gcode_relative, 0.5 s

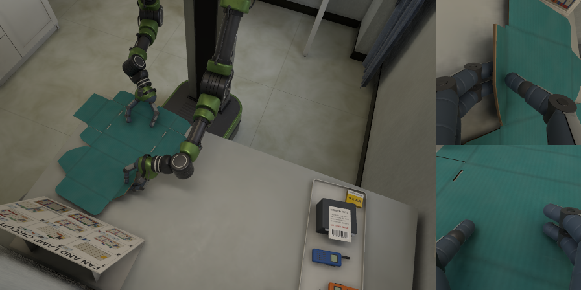R 505 21 801, 81 25 -53, 35 -93 9, 79, tips 0 -48 145, 12 48 147, -12 48 146. L 757 158 828, 55 -50 -67, -8 -83 55, 6, tips 0 5 143, 12 -19 146, -12 -19 146. Base. Camera 995 627 1904, -44 -21 -87, -50 87 4

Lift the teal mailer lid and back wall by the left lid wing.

T1 G91 G1 X-0.1 Y-0.6 Z-0.5 A0.0 B0.0 C0.0 S82.6
T1 M100 (thumb) 0.0 -1.2 -0.1
T2 G91 G1 X0.1 Y1.8 Z-0.6 A0.0 B0.0 C0.0 S0.0
T2 M100 (thumb) 0.0 -14.1 -7.8
T2 M100 (index) 0.0 13.4 -6.1
T2 M100 (middle) 0.0 10.6 -4.1
